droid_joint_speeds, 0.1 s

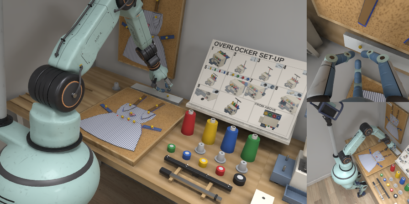R joints -1 35 101 -67 17 -12, 605 -59 58, 46 -27 -84, 30 94 -13, 18, tips 0 -17 146, 15 8 147, -14 9 146. Torso joints 262. Base. Camera -525 -574 668, 78 40 -49, 50 -86 9

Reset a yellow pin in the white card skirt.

[0.06, 0.05, -0.22, 1.28, 0.13, -0.67, 0.87, 0.000, 0.000, 0.000, 0.000, 0.000, 0.000, 0.000, 0.000, 0.000, 0.000, 0.000, 0.000, 0.00]
